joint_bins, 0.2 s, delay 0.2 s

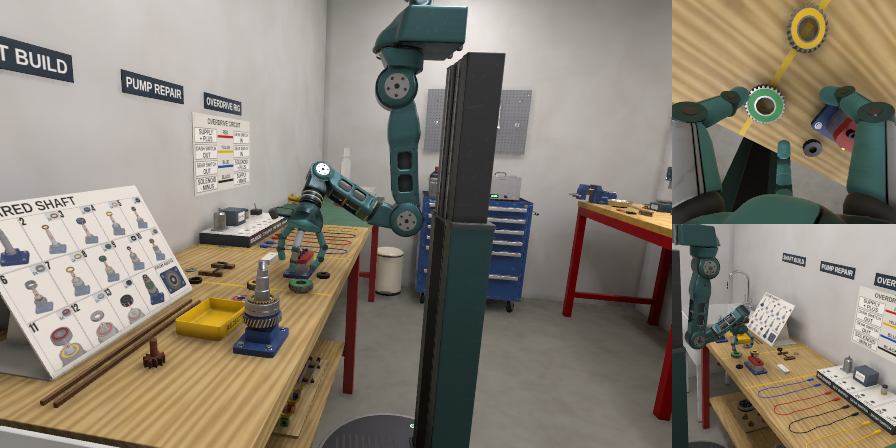R joints 4 -14 135 44 -104 105, 321 64 75, 18 3 -98, -8 -100 -5, 88, tips 0 -52 152, 46 27 152, -45 26 152. Torso joints 748. Base. Camera 209 1095 381, 1 -98 -19, -100 -2 4

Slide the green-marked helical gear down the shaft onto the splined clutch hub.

122 130 113 125 133 130 130 128 130 128 126 127 128 130 127 128 128 128 128 128
